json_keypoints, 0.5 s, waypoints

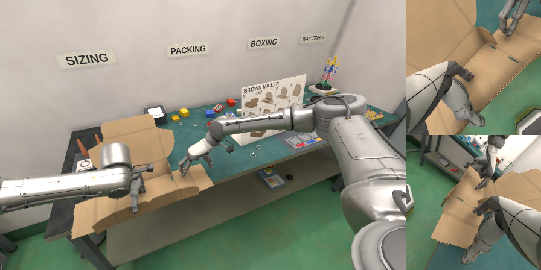R 636 -220 858, 4 1 -100, 16 99 1, 104, tips 9 -10 133, 26 112 135, 7 112 135, -11 43 71. L 581 28 860, -37 7 -93, -91 16 37, 101, tips 9 6 133, 25 -113 135, 7 -111 135, -11 -44 72. Base. Head -23 37. Camera 133 -35 1447, 74 -31 -60, -39 -92 0
{"right": {"points": [630.6, -220.9, 977.9, 625.9, -281.0, 857.1, 645.2, -158.8, 858.9], "thumb": [8.8, -10.1, 132.9], "index": [25.7, 112.4, 134.9], "middle": [7.1, 112.4, 134.9], "ring": [-10.9, 43.4, 71.3]}, "left": {"points": [625.2, 19.4, 971.1, 525.7, 37.5, 882.5, 636.7, 18.6, 837.2], "thumb": [9.5, 5.9, 132.8], "index": [25.4, -112.6, 134.8], "middle": [6.7, -110.7, 134.9], "ring": [-10.8, -43.5, 71.5]}, "base": [0.0, 0.0, 0.000], "head": [-0.396, 0.645]}

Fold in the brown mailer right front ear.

{"right": {"points": [519.1, -251.2, 975.4, 529.3, -324.4, 862.4, 550.7, -202.9, 853.3], "thumb": [8.6, -10.3, 133.4], "index": [25.6, 112.0, 134.9], "middle": [7.2, 112.3, 135.0], "ring": [-10.9, 43.3, 71.7]}, "left": {"points": [626.9, 22.1, 956.2, 521.7, 40.6, 873.7, 631.9, 21.0, 821.3], "thumb": [9.4, 6.1, 132.8], "index": [25.3, -112.3, 134.9], "middle": [9.7, -133.7, 130.9], "ring": [-10.9, -43.8, 71.9]}, "base": [0.0, -0.2, 0.000]}
